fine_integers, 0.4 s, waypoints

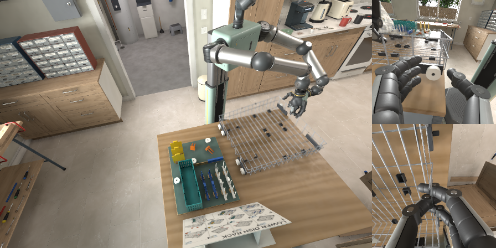R 613 52 147, 22 1 -97, 36 93 9, 0, tips 0 7 141, 23 -17 137, 0 16 151, -23 -10 141. L 488 166 117, -32 -93 -15, -95 32 0, 48, tips 0 34 145, 23 -31 146, 0 -32 147, -23 -32 147. Base. Camera 890 -940 1014, -59 31 -75, 56 82 -10
61313,5244,14677,5492,28678,733,0,0,716,14068,2303,-1723,13702,0,1589,15087,-2303,-964,14110,48840,16623,11662,10543,-14750,9030,4783,0,3361,14533,2303,-3062,14617,0,-3193,14698,-2303,-3181,14666,0,0,0

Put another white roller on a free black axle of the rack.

61777,6302,11002,5338,28780,-551,0,0,3143,11852,2303,-1723,13802,0,-2049,13276,-2303,-1848,13501,49743,18990,12025,10531,-14771,9026,4879,0,3456,14528,2303,-3187,14717,0,-3226,14691,-2303,-3213,14660,-4,-6,-3
